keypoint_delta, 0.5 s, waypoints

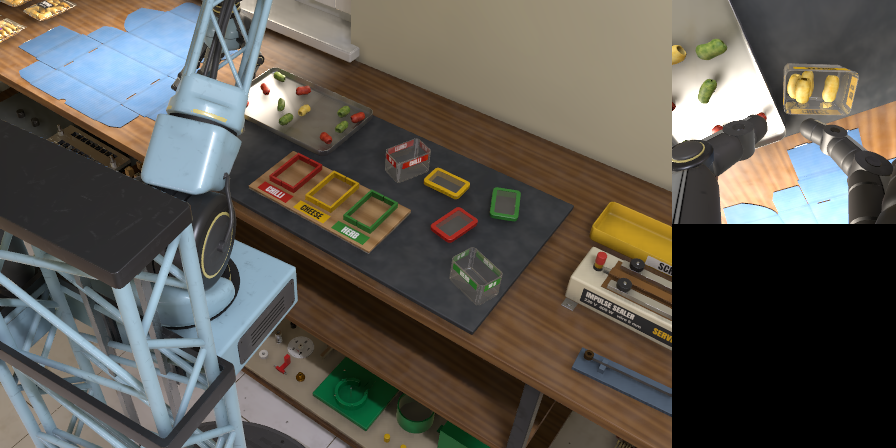R -238 997 1471, -2 100 -1, -88 -2 -48, 32, tips 0 -29 176, 30 123 159, 0 27 178, -30 122 159. Base. Camera 1119, 0 70 71, 100 0 0

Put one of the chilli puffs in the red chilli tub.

R550517598513499501500502508i500503498m500500500r500503497 B500500500
